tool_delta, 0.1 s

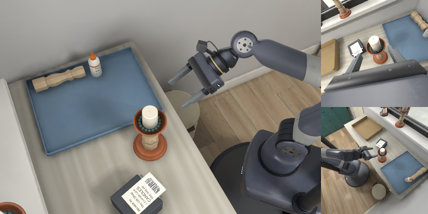R 70 805 540, -75 57 -33, -40 1 92, 78. Base. Camera 1080, 2 85 52, 100 -2 0

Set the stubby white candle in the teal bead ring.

R500500493500500500500
